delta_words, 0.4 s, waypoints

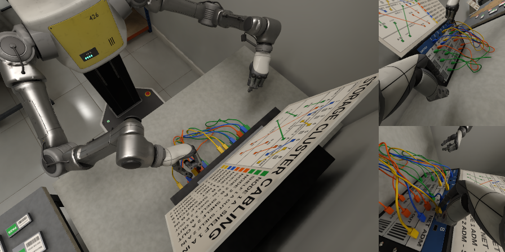R 9 672 112, 45 74 -49, 75 -2 66, 10, tips 15 32 135, 16 70 136, 7 47 74, -11 44 67. L 263 749 496, -8 97 -24, 11 25 96, 14, tips 15 -29 134, 17 -71 136, 7 -47 80, -11 -43 71. Base. Camera 941, -1 93 38, 100 1 0

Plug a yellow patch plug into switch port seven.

R left 36 up 23 away 22 tipaway 1 cw 2 close 2t500500500i500498500m500499504r500499504 L right 0 tipaway 0 close 1t500499500i500500500m500500500r500499500 B500500500
